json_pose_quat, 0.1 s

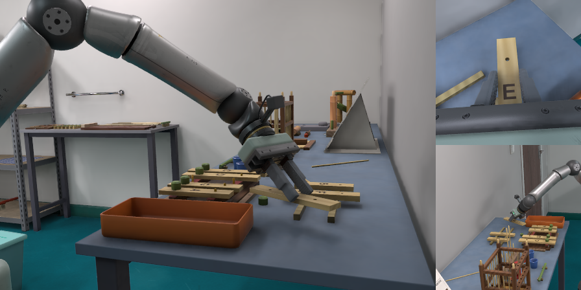R 286 -617 886, -36 -63 -69, -87 49 0, 31. Camera -424 -730 1072, 93 35 -14, 35 -94 -3
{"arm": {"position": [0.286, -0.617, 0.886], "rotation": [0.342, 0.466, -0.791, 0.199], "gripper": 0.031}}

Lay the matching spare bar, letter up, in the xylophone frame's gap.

{"arm": {"position": [0.303, -0.593, 0.915], "rotation": [0.336, 0.490, -0.776, 0.210], "gripper": 0.021}}
